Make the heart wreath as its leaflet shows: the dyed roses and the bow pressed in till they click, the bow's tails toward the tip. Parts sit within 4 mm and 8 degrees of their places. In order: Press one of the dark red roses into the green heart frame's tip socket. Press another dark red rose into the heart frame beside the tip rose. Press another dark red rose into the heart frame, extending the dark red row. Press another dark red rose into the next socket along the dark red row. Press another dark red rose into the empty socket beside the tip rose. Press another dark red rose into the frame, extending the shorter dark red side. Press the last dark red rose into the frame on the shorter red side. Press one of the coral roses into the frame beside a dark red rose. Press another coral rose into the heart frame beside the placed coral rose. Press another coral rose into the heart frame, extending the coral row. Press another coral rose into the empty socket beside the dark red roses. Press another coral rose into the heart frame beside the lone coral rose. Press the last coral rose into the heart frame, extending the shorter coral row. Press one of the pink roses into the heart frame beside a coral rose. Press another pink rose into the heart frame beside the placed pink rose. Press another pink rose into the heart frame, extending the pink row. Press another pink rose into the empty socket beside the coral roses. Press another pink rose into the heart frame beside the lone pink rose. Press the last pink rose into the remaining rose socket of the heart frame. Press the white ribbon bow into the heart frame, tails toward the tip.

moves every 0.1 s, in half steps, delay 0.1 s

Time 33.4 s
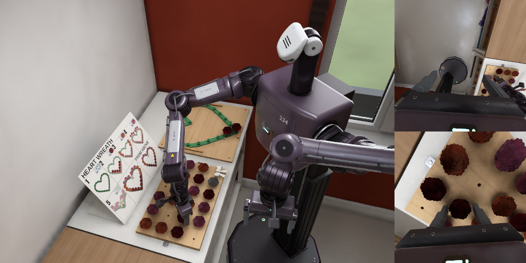C543 R471797443500600500454500589060e472696510 L540706377500600500403500524110e614630366

hold
hold
R501500503500500500475
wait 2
R502498501
hold
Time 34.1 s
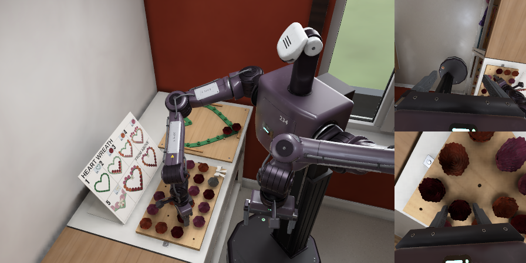C543 R471798443500600500454500589049e472696510 L540706377500600500403500524110e614630366

hold
R501496503
R501482503
R500464504
R501438509
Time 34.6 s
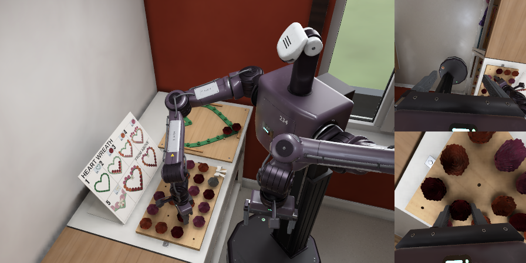C543 R471794444500600500454500589049e471694511 L540706377500600500403500524110e614630366

R502420522
R504434557e490460558
R508462591e494456581
R510484607e503466593
R513494612
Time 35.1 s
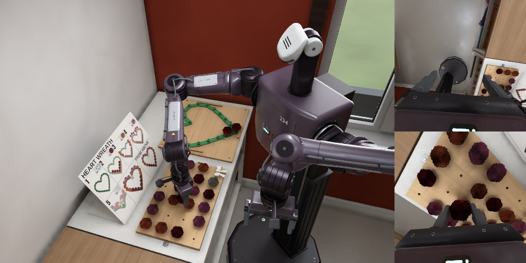C543 R472780461500600500454500589049e470684530 L540706377500600500403500524110e614630366

R515500611
R518500610
R523500607
R527500607
R527500607
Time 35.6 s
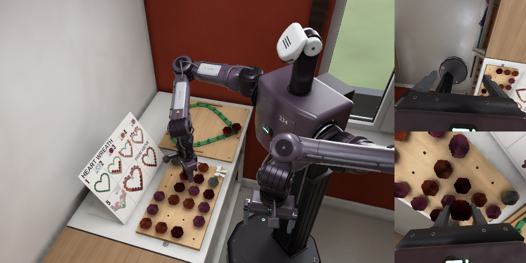C543 R477780491500600500454500589049e480682559 L540706377500600500403500524110e614630366

R530500606
R535500604
R537498604
R540498603
R543500600
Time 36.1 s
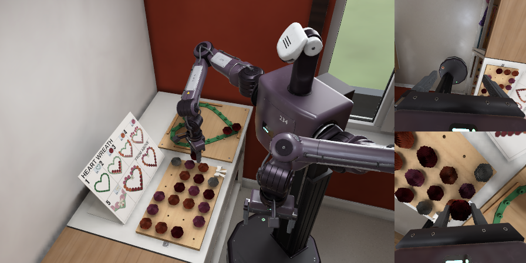C543 R487780521500600500454500589049e507680585 L540706378500600500403500524110e614630366

R545500599
R548500598
R552500597e631474527
R555500596e632472512
R557500593e623466498
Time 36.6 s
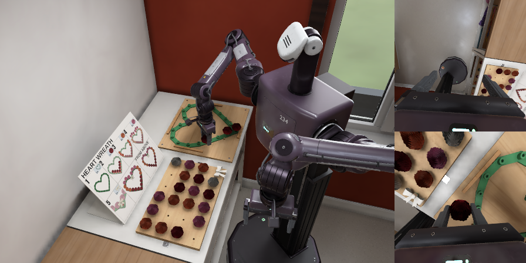C543 R500780548500600500454500589049e543673594 L540706378500600500403500524110e614630366

R557500591e610462487
R550500575e577458483
R540500558e541452484
R526500538e515458489
R514498520e500472494
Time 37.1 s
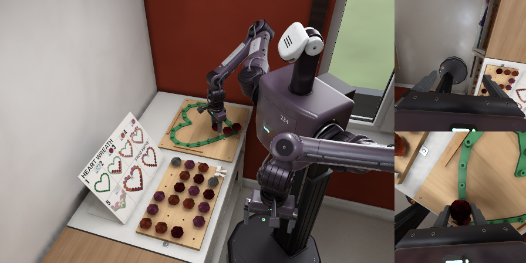C543 R512781566500600500454500589049e562661590 L540706377500600500403500524110e614630366

R507498509e493480497
R505500504e490486498
Re494492500
hold
hold
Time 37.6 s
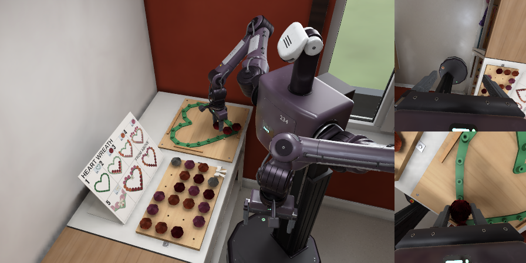C543 R513781568500600500454500589049e560658590 L540706377500600500403500524110e614630366

hold
hold
hold
R503498499
R503498497
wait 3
R502514501e475498503
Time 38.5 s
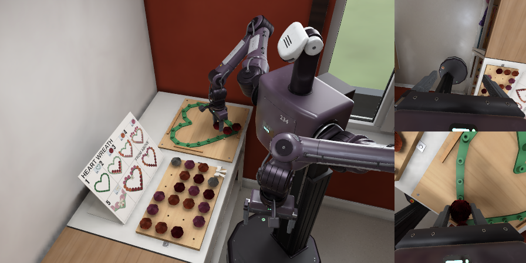C543 R513781567500600500454500589049e560658590 L540706377500600500403500524110e614630366

R502532501e457498507
R502542501
R502544501
R502536501
R504526501
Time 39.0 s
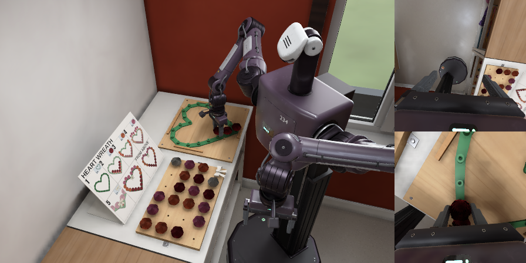C543 R513791568500600500454500589049e550661592 L539706378500600500403500524110e614630366

R503520499
R501520498
R502520501
R502518501
hold
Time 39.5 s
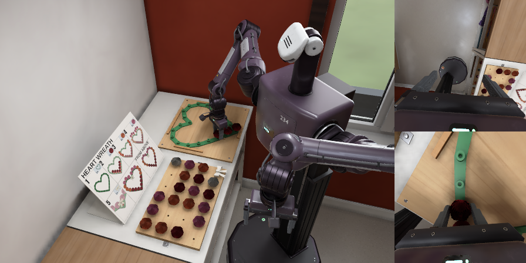C543 R513795567500600500454500589049e546663593 L540706377500600500403500524110e614630366

R502518501
hold
hold
R502510501500500500510e501508503
R502502501500500500511e508504501
R502500501
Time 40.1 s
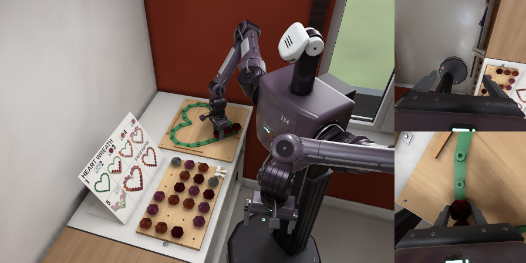C543 R513795567500600500454500589049e547664593 L540706377500600500403500524110e614630366

hold
hold
R504494500
R502484501
R501470498
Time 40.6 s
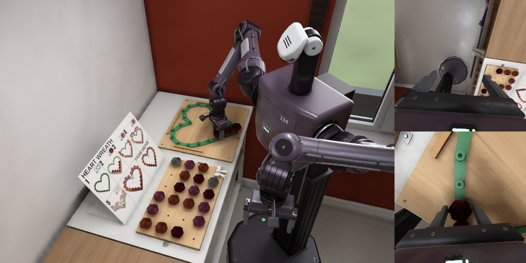C543 R513794567500600500454500589060e548663593 L540706377500600500403500524110e614630366

R497446492
R488430482e530472490
R470448454500504500500e496500500
R452476426500508500500e448530512
R444492412500510500500e416546513
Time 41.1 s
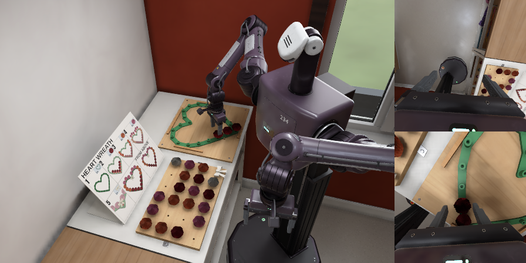C543 R508781560500600500456500590060e548661592 L540706377500600500403500524110e614630366

R447498409500510500500e404552506
R452500407500510500500
R457498406500512500500
R461498406500512500500
R463500402500510500500
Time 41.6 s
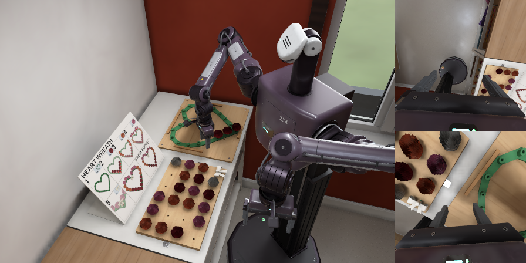C543 R493781534500600500465500594060e519674590 L539706378500600500403500524110e614630366

R465500401500510500500
R467500402500512500500
R469500402499512502500e404534427
R470500400499510502500e409526418
R472500399500510500500
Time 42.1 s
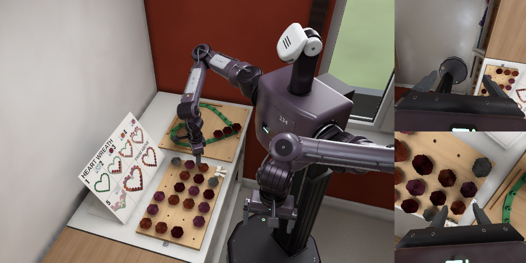C543 R483781507500600500475500597060e491685572 L539706377500600500403500524110e614630366

R474502400500512500500
R477502399500512500500
R477502399500510500500
R479504400499510502500e454502397
R479504400497510501500e463494396
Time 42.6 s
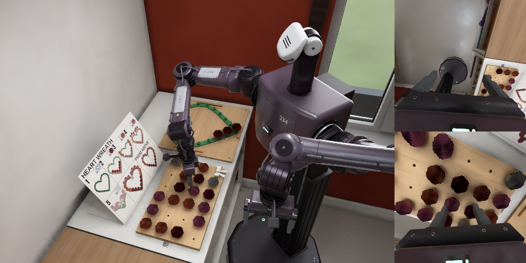C543 R476782478501600501486499599060e474690545 L540706377500600500403500524110e614630366

R479504400500510500500e473502397
R481506398500510500500e480492391
R481506398499510502500e489494395
R481506400499510502500e499502397
R484510402500510500500
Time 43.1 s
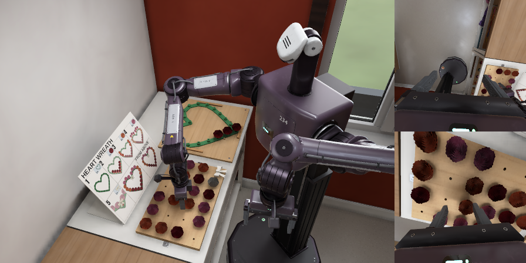C543 R469784450500600500496500600060e470689515 L540706377500600500403500524110e614630366

R485508404497510501500
R489508423497508501500
R492506443500506500500
R494504466500504500500
R498500484
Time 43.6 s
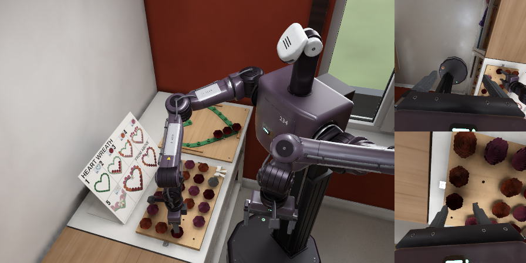C543 R466787428501600501503499600060e474691495 L540706377500600500403500524110e614630366

R498500495499502502500
hold
hold
R501498503
hold
hold
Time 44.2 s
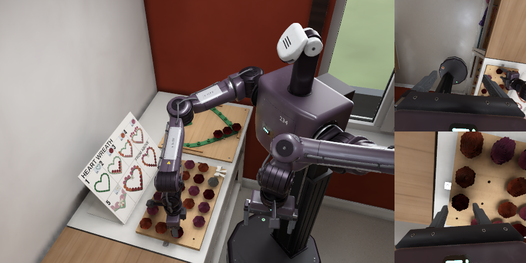C543 R465787426500600501504499600060e475692494 L540706377500600500403500524110e614630366

hold
hold
R500498504
R500498506
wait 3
R502512501
